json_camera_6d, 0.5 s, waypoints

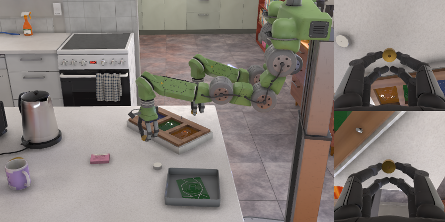R 155 0 2057, 1 91 42, -11 -42 90, 24, tips 18 -21 146, 18 19 146, -18 6 142, -18 -7 142. L -81 111 1781, 1 91 42, -50 -36 79, 24, tips 18 20 146, 18 -20 147, -18 -8 143, -18 9 143. Base. Camera 918, -1 -91 -42
{"right": {"position": [0.155, 0.000, 2.057], "rotation": [-0.994, 0.058, -0.097, -0.113, -0.417, 0.902], "gripper": 0.024, "thumb": [0.018, -0.021, 0.146], "index": [0.018, 0.019, 0.146], "middle": [-0.018, 0.006, 0.142], "ring": [-0.018, -0.007, 0.142]}, "left": {"position": [-0.081, 0.111, 1.781], "rotation": [-0.864, 0.220, -0.454, -0.504, -0.360, 0.785], "gripper": 0.024, "thumb": [0.018, 0.020, 0.146], "index": [0.018, -0.020, 0.147], "middle": [-0.018, -0.008, 0.143], "ring": [-0.018, 0.009, 0.143]}, "base": [0.000, 0.000, 0.000]}

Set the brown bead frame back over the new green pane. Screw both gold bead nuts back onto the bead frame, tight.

{"right": {"position": [0.122, -0.014, 2.018], "rotation": [-0.939, 0.157, -0.305, -0.343, -0.392, 0.854], "gripper": 0.010, "thumb": [0.018, -0.017, 0.146], "index": [0.018, 0.013, 0.145], "middle": [-0.018, 0.014, 0.145], "ring": [-0.018, -0.015, 0.145]}, "left": {"position": [-0.041, 0.062, 1.853], "rotation": [-0.970, 0.113, -0.218, -0.245, -0.407, 0.880], "gripper": 0.010, "thumb": [0.018, 0.017, 0.146], "index": [0.018, -0.016, 0.146], "middle": [-0.018, -0.016, 0.146], "ring": [-0.018, 0.017, 0.146]}, "base": [0.000, 0.000, 0.000]}
